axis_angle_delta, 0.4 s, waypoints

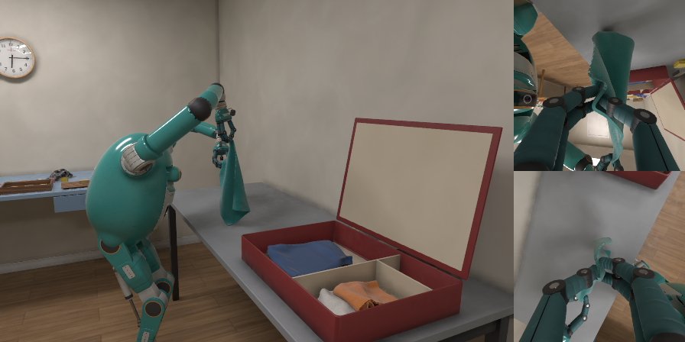R 427 -13 425, 25 -6 -97, -67 -73 -13, 0, tips 0 -5 142, 12 6 144, -12 6 144. L 383 145 279, 5 -80 -60, 100 2 7, 0, tips 0 6 143, 12 -8 145, -12 -7 145. Base. Camera 464 -1794 608, 5 98 -18, 100 -5 0

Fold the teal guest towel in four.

right position: -1.0 -0.6 -1.6; rotation: 0.64 0.57 -0.52 16.1; thumb: 0.0 1.8 -1.0; index: 0.0 -1.6 -0.8; middle: 0.0 -1.4 -0.7
left position: -2.9 3.0 3.4; rotation: 0.79 0.16 0.59 14.5; thumb: 0.0 -2.0 -1.1; index: 0.0 1.6 -0.7; middle: 0.0 1.6 -0.8
base: 0.0 0.0 0.0
